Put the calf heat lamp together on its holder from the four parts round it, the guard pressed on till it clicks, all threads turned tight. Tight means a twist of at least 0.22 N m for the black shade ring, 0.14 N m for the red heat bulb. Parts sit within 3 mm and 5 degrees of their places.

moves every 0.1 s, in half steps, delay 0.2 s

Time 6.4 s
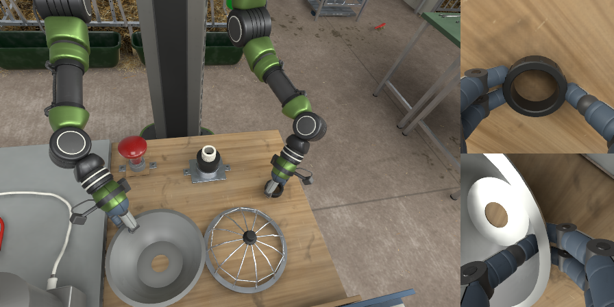C551 R458662314526594478428534561000t500495643i512507646m488507645e415576413 L556675356500600500438500421048t500532644i512467646m488466647e525594442

L444392483500498500500i500512498
R500488504 L417382474500496500500t500485497i500512498
R501468512 L395380467502492501500i500513497m500514497
R507446530498496499500 L387380466500488500500
R517424560498492499500 L383382466500488500500
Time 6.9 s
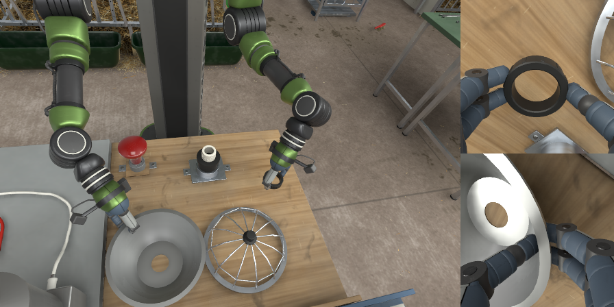C551 R458661314526594478428534561000t500495643i512507646m488507645e415577414 L547654353501600500439501421049t500533645i512467646m488467646e520596446

R526414591498488499500 L383384466500488500500
R534410616499486497500 L381384465499488502500
R539410627499482497500 L380384462499486502500
R542414633499480497500t500534473i500469479m500469480 L379384461499486502500
R545418637499478497500 L377386460500486500500
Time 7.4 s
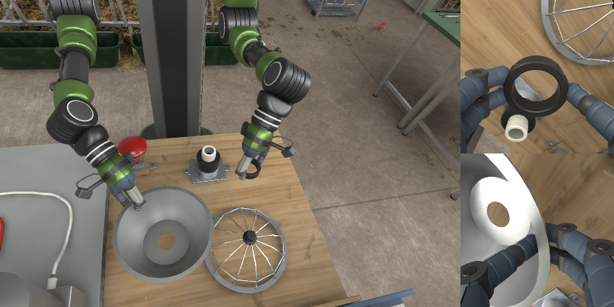C551 R462649326527594479425534557000t500495643i512507646m488507645e413588431 L527633346501600500445501416049t500533645i512468646m488467646e517595443

R546424640499476497500 L379388461500486500500
R547428642499474497500 L390398465
R548436645499472497500 L411418473
R547448642499472497500 L436440481499500502500
R545470633501472498500 L464466491
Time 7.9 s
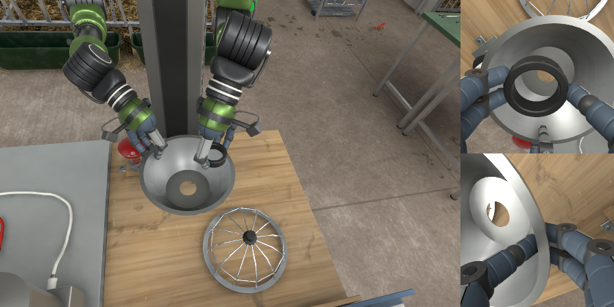C551 R471633353530594483418535545000t500495643i512507646m488507645e410595452 L503611338501600500453501411049t500533645i512468646m488467646e512592431

R536496610501476498500 L483484498
R526522573
R513534540501490498500
hold
R502514505
